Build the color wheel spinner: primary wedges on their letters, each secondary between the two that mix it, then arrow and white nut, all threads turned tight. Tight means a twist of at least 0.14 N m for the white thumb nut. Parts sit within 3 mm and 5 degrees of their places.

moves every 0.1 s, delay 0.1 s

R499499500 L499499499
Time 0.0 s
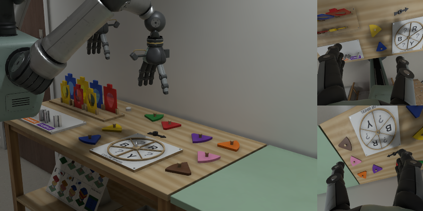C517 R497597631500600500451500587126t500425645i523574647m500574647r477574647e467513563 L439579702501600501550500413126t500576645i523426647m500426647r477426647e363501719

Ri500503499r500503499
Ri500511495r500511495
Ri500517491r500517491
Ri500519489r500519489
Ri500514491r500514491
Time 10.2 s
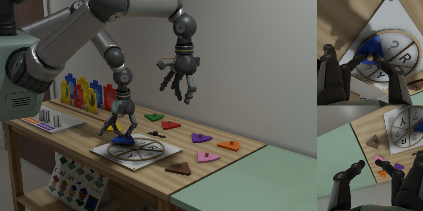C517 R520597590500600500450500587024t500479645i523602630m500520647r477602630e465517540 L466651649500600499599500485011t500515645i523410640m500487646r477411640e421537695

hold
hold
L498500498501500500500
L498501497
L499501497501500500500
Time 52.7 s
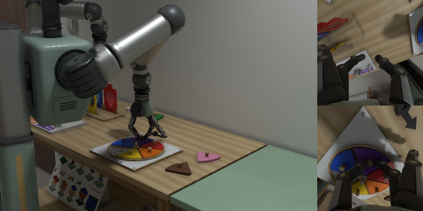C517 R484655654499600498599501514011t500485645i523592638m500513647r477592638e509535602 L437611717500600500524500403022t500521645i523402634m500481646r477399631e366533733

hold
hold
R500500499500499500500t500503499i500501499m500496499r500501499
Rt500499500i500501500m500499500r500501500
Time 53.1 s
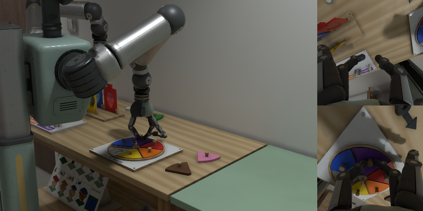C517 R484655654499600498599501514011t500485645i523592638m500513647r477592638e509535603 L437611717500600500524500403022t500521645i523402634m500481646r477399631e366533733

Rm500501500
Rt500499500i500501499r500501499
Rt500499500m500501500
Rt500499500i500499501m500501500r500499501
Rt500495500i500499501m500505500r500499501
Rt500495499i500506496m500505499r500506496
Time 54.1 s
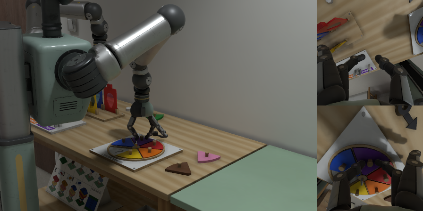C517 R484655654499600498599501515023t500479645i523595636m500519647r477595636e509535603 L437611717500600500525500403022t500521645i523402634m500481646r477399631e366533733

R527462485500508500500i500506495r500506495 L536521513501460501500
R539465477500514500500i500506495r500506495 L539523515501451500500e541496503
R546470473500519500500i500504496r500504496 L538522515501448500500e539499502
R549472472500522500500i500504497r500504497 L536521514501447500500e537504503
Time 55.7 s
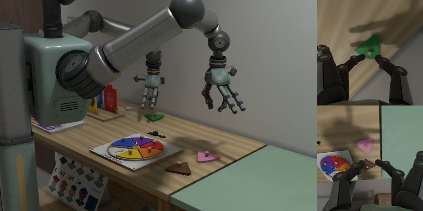C517 R553612615499600501567501426024t500479644i523603629m500520647r477603629e518523549 L497647740499600500526501597022t500521645i523402634m500481646r477399631e427550732

hold
L499498499
hold
L500499499500500500500
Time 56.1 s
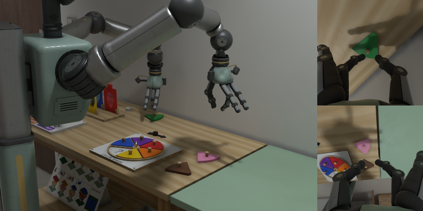C517 R554611614500600501567501426024t500479644i523603629m500520647r477603629e517523549 L498648741500600500524500597022t500521645i523402634m500481646r477399631e428550731

hold
hold
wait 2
L499499500
L498499501
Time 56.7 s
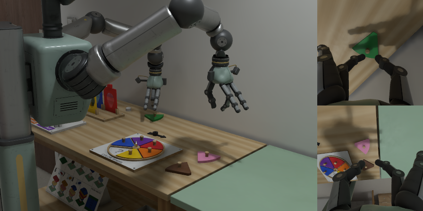C517 R554611614500600501567500426024t500479644i523603629m500520647r477603629e517523549 L498648741500600500524500597022t500521645i523402634m500481646r477399631e428550731

R498499500
hold
hold
hold
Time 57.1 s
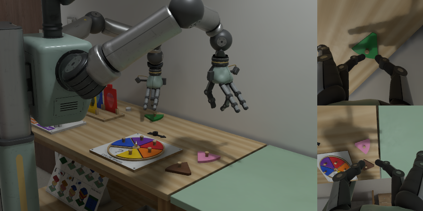C517 R553611614500600501567500426024t500479644i523603629m500520647r477603629e517523549 L498648741500600500524500597022t500521645i523402634m500481646r477399631e428550732

L499510494
L499520489
L499522492
L498518497
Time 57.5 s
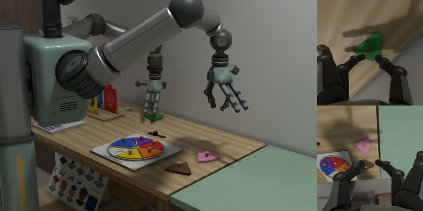C517 R553611614500600501567500426024t500479644i523603629m500520647r477603629e517523549 L498653739500600500524500597022t500521645i523402634m500481646r477399631e428553732

L499510499
R499499499 L499503499
L499499499
hold
hold
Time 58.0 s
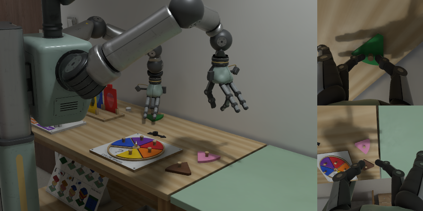C517 R554611614500600501567500426024t500479644i523603629m500520647r477603629e517523549 L498657738500600500524500597022t500521645i523402634m500481646r477399631e429556732

L499499500t500499500m500501500
L499499500500501500500t500496500m500504500
hold
Lt500496500m500504500
Lt500496500m500504500
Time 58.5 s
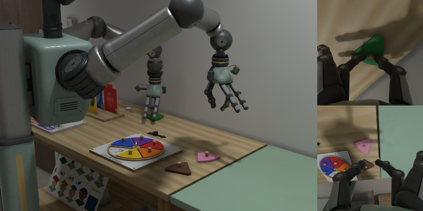C517 R554611614500600501567500426024t500479644i523603629m500520647r477603629e517523549 L498657739500600500525500597017t500518645i523402634m500484646r477399631e429555732

Lt500496500m500504500
Lt500496500m500504500
Lt500499499m500502499r500499499
L499497499t500497498i500497498m500506497r500501501
L499484498i500500499r500504503
L498469495500503499500t500496499i500502501m500507498r500505504
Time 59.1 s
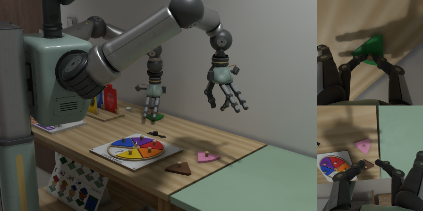C517 R554611614500600501567500426024t500479644i523603629m500520647r477603629e517523549 L497657739500600500525500597012t500516645i523402633m500486646r477399631e429555732

L495461485500511499500i500504503m500506498r500505504
L490463472500519500500i500507505r500506504e491474497
L487476459500524500500t500495499r500505504e492479497
L484490450499528500500i500507504r500504503e494487498
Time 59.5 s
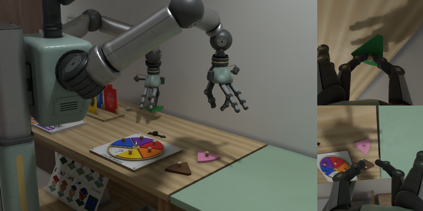C517 R553611614500600500567500426024t500479644i523603629m500520647r477603629e517523549 L495643732501600500540500592011t500516645i523405635m500487646r477405636e424546732

L482499447499530501500i500505503r500504502
L482499446500532500500r500501500
L482499446500533500500m500506498r500501500
L482499446499535500500i500501501r500503502
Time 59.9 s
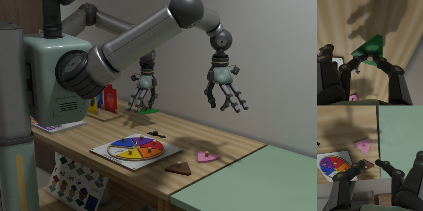C517 R554611614500600501567500426024t500479644i523603629m500520647r477603629e517523549 L488641710500600501576499565011t500515645i523412640m500487646r477411639e422541731

L482499446499536500500e512491490
L482499446499537500500e516489487
L483499446499536500500
L482499445499537500500
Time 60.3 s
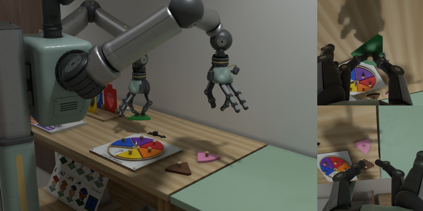C517 R554611614500600501567500426024t500479644i523603629m500520647r477603629e517523549 L480641687501600500599499517011t500515645i523413641m500487646r477413641e426537727

L482499447500536500500
L482499447500534500500
L482499447499532500500e527492472
L482499447499531500500
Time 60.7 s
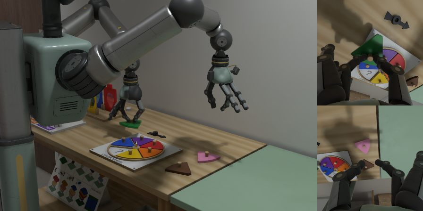C517 R554611614500600501567500426024t500479644i523603629m500520647r477603629e518523549 L472641664501600501593500463011t500515645i523413641m500487646r477413641e437534718

L482499448500529500500
L483501449500527500500
L485509457499522501500
L488517467499516501500
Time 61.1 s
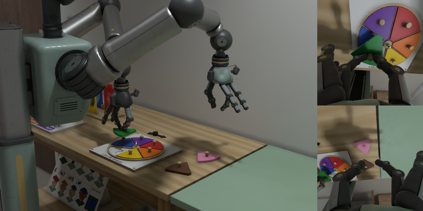C517 R554611614500600501567501426024t500479644i523603629m500520647r477603629e517523549 L465641641501600501568500427011t500515645i523413641m500487646r477413641e449531702

L493519481499508500500e518512479
L495518491500503499500
L498510497
hold
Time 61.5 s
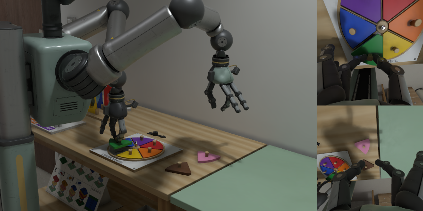C517 R554611614500600501567501426024t500479644i523603629m500520647r477603629e518523550 L461649631500600500555500417011t500515645i523413641m500487646r477414641e458535692

hold
hold
hold
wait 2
L499503500501499499500
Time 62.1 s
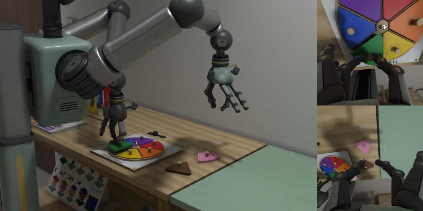C517 R554611614500600501567501426024t500479644i523603629m500520647r477603629e518523549 L461650630501600500556500417011t500515645i523413641m500487646r477414641e459536691

L499506500502498497500
L499507500502499498500
L499507501
L499506501
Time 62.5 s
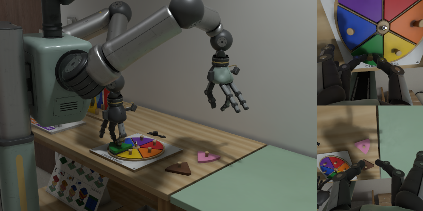C517 R554611614500600501567501426024t500479644i523603629m500520647r477603629e518523549 L462652630503600502557500418011t500515645i523413641m500487646r477414641e460537689

L499505501
L499503500
L499503500
Lt500496499m500505499
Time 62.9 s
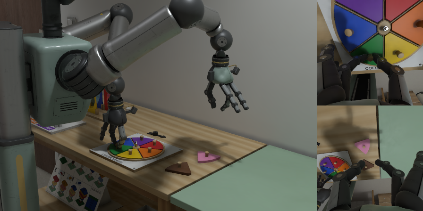C517 R554611614500600501567501426024t500479644i523603629m500520647r477603629e518523549 L462654630503600502557500418011t500515645i523413641m500487646r477414641e461539688

Lt500497499i500498499m500504499r500498499
Lr500497498
Li500497498r500497498
hold
hold
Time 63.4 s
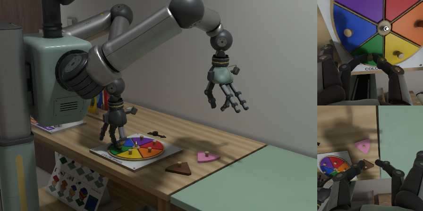C517 R554611614500600501567501426024t500479644i523603629m500520647r477603629e518523549 L462655630503600503557501418011t500515645i523411639m500486647r477411639e462539688

hold
hold
L498500501
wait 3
Lt500498499m500502499
L499500501500499500500t500499500m500500501
Lt500501500m500499500
Lm500499500
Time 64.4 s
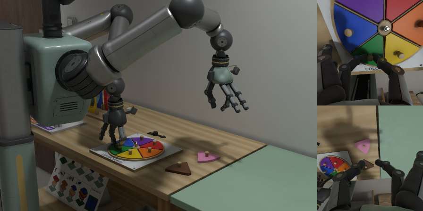C517 R554611614500600501567501426024t500479644i523603629m500520647r477603629e518523549 L462655631503600502557500418012t500516645i523410639m500486647r477410639e462540689

Lt500501500m500499500
L499500500t500502500m500498500
Lt500505500i500499499m500495500r500499499
Li500494496r500493495
Li500491493r500491493
Lt500501500i500491493r500490493
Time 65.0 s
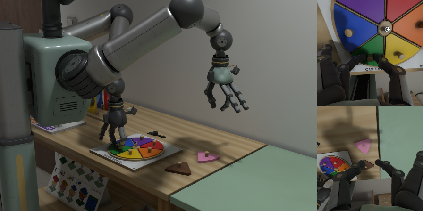C517 R554611614500600501567501426024t500479644i523603629m500520647r477603629e518523549 L462655631503600503558501418020t500520645i523409638m500482647r477409638e462540689

L502490505500501499500t500502500i500493494m500498500r500493494
L507474513500503499500t500505500i500495496m500495500
L515470525500510500500r500498498
L525479540499519501500
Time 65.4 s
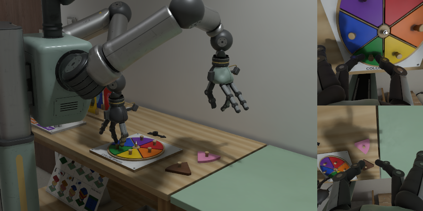C517 R554611614500600501567501426024t500479644i523603629m500520647r477603629e518523549 L463650633503600503556500417025t500522645i523399630m500479647r477399631e458536692

L532490550499527501500e469491538
L535496555499532501500
L534498554500535501500
L534499553500535501500
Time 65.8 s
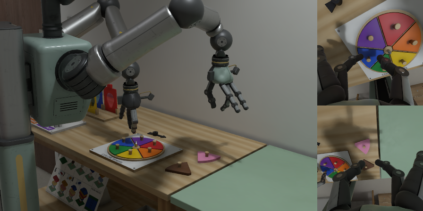C517 R554611614500600501567501426024t500479644i523603629m500520647r477603629e518523549 L477644653502600501522500403032t500526645i523398629m500476647r477398629e446531707

L533502551500532500500
L530506547500527500500e497502505
L524511539501521500500
L518515528501513500500
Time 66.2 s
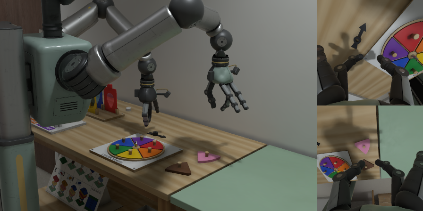C517 R554611614500600501567501426024t500479644i523603629m500520647r477603629e517523549 L492645675500600500476500403032t500526645i523398629m500476647r477398629e441532713

L509513516500506500500
L503506506
hold
L499499500
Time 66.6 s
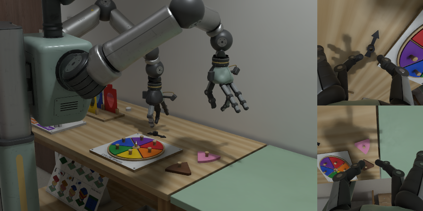C517 R554611614500600501567501426024t500479644i523603629m500520647r477603629e518523549 L497651683500600500464500407033t500526645i523398629m500476647r477398629e442535714

hold
hold
hold
hold
L498499499
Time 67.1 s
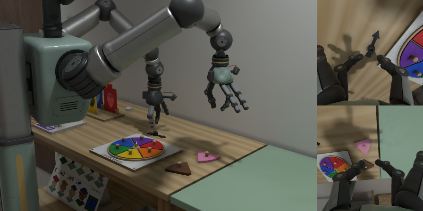C517 R554611614500600501567501426024t500479644i523603629m500520647r477603629e518523549 L497650683500600500465500406033t500526645i523398629m500476647r477398629e442535714

hold
L499498499
hold
hold
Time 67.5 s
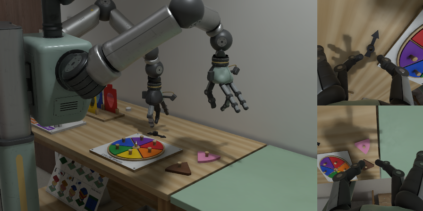C517 R554611614500600501567501426024t500479644i523603629m500520647r477603629e518523549 L497650683500600500465500406033t500526645i523398629m500476647r477398629e442535714

L499500500
L500502500
L501512499
L503522498e511520500
L502523498e510526504
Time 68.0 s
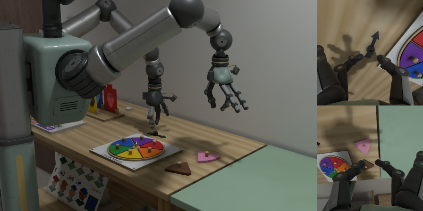C517 R554611614500600501567501426024t500479644i523603629m500520647r477603629e518523549 L498652683500600500465500406033t500526645i523398629m500476647r477398629e444536713

L500519499e507522504
L499510500
L499503500
hold
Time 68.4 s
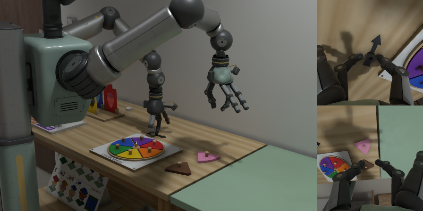C517 R554611614500600501567501426024t500479644i523603629m500520647r477603629e517523549 L498661683500600500465500406032t500526645i523398629m500476647r477398629e446544715

hold
hold
Lt500497500m500502500
L499499500500499500500t500494500m500505500
hold
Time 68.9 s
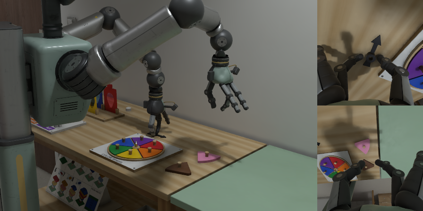C517 R554611614500600501567501426024t500479644i523603629m500520647r477603629e517523549 L498661682500600500465500406032t500526645i523398629m500476647r477398629e446544715

Lt500494500m500505500
Lt500494500m500505500
Lt500494500m500505500
Lt500498499m500502499
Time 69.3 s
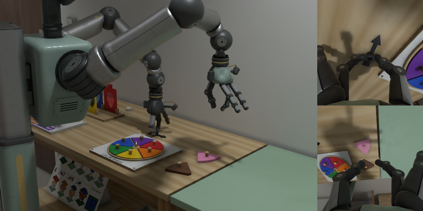C517 R554611614500600501567501426024t500479644i523603629m500520647r477603629e517523549 L498661682500600500465500406020t500520645i523398629m500481647r477398629e446544715

Lt500496498i500502502m500507497r500502502
L499497499t500495498i500506505m500509497r500505504
L498484496500499500500t500494498m500509497r500506505
L496470491500496500500i500506505r500506505
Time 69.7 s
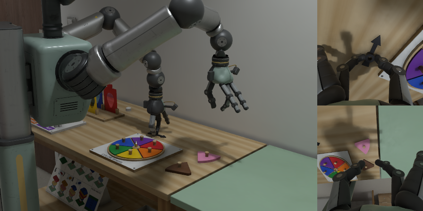C517 R554611614500600501567501426024t500479644i523603629m500520647r477603629e517523549 L498660682500600500465500406018t500518645i523399631m500482647r477399631e446544715

L491464480500484500500i500506505r500506505
L486465466500471500500i500507505r500507505
L482477455501461500500
L479490449501456501500i500503502r500506504
